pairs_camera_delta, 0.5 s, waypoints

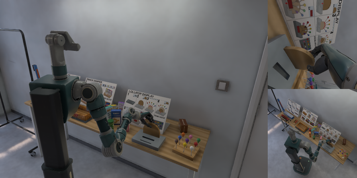R 133 273 1395, 70 71 8, 37 -45 81, 35, tips 15 22 124, 24 72 126, 6 72 126, -10 41 66, -21 40 59. Base. Camera 884, 1 -93 -36

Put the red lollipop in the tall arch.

position x=+58 y=-9 z=-47 rotation rx=-3.0 ry=-3.4 rz=+1.5 grip=+13 thumb thumb_x=+0 thumb_y=-7 thumb_z=+0 index index_x=+0 index_y=+6 index_z=+0 middle middle_x=+0 middle_y=+6 middle_z=+0 ring ring_x=+0 ring_y=+0 ring_z=+0 little little_x=+0 little_y=-1 little_z=+1 | base forward=+0 left=+0 turn_left=+0.0
